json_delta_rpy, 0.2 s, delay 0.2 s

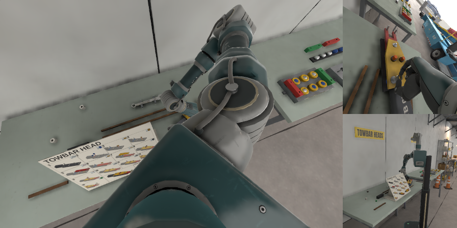R 183 -312 74, -1 0 -100, -71 -71 1, 5, tips 18 32 106, 19 60 108, 7 45 62, -10 43 56, -22 42 51. Base. Head -49 69. Camera 88 -48 736, 24 -27 -93, -76 -65 0

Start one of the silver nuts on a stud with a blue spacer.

{"arm": {"position": {"x": -0.4, "y": -0.1, "z": 0.0}, "grip": 0.00}}
